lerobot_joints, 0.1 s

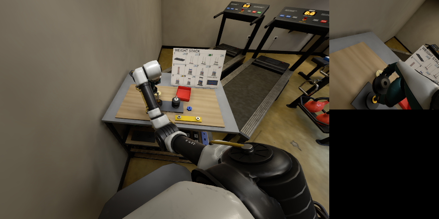R joints 40 -5 88 -19 -92 19, 601 -242 1043, 1 0 -100, 91 -41 1, 50, tips 15 14 124, 24 79 125, 7 79 125, -10 42 56, -22 42 51. Torso joints 408. Base. Head -28 49. Camera 65 -40 1506, 57 -31 -77, -47 -88 0
{"j1.pos": 40.3, "j2.pos": -4.6, "j3.pos": 87.7, "j4.pos": -18.9, "j5.pos": -92.5, "j6.pos": 19.3, "grip.pos": 52, "thumb_x.pos": 15.0, "thumb_y.pos": 14.0, "thumb_z.pos": 124.2, "index_x.pos": 24.1, "index_y.pos": 79.0, "index_z.pos": 125.4, "middle_x.pos": 6.5, "middle_y.pos": 79.4, "middle_z.pos": 125.0, "ring_x.pos": -10.1, "ring_y.pos": 41.9, "ring_z.pos": 56.0, "little_x.pos": -21.6, "little_y.pos": 41.5, "little_z.pos": 51.0, "t1.pos": 407.7, "forward.pos": 0.0, "left.pos": 0.0, "turn_left.pos": 0.0, "pan.pos": -28.3, "tilt.pos": 49.3}

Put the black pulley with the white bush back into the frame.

{"j1.pos": 36.6, "j2.pos": -2.5, "j3.pos": 95.0, "j4.pos": -16.9, "j5.pos": -96.2, "j6.pos": 17.9, "grip.pos": 37, "thumb_x.pos": 16.1, "thumb_y.pos": 36.5, "thumb_z.pos": 120.2, "index_x.pos": 22.7, "index_y.pos": 67.7, "index_z.pos": 123.5, "middle_x.pos": 6.3, "middle_y.pos": 67.1, "middle_z.pos": 122.1, "ring_x.pos": -10.5, "ring_y.pos": 42.2, "ring_z.pos": 55.6, "little_x.pos": -21.2, "little_y.pos": 41.7, "little_z.pos": 50.5, "t1.pos": 407.7, "forward.pos": 0.0, "left.pos": 0.2, "turn_left.pos": 0.0, "pan.pos": -28.3, "tilt.pos": 49.3}
